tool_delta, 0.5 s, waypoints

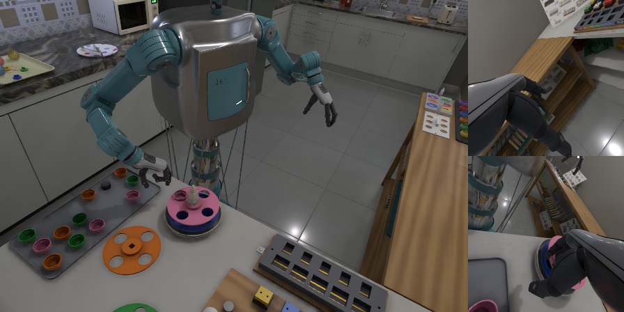R -207 696 717, 0 100 0, 97 0 23, 34, tips 15 13 124, 15 81 125, 6 43 74. L 385 579 1030, 0 100 0, -69 0 73, 96, tips 15 12 123, 21 -106 124, 4 -106 125. Base. Camera 1632, 5 61 79, 100 -8 0

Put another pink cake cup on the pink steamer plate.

R528411539500500521500t500500500i500500500m500500500 L500500500500500500500 B500500500
